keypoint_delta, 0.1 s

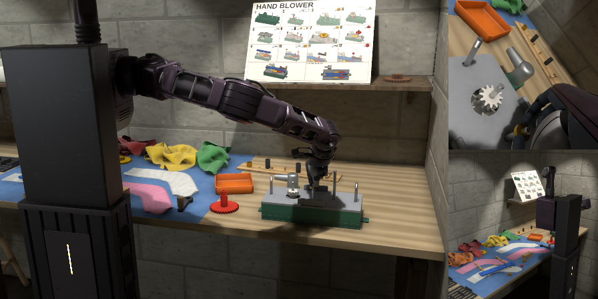R 235 495 1212, 3 100 -5, -4 5 100, 7, tips 15 25 90, 15 52 92, 5 37 53, -9 36 47, -18 35 42. Base. Camera 579, -1 29 96, 100 4 0

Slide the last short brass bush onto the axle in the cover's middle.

R501516500499499508500499494t500507497i501493497m500500500r500500500l500500500 B500500500
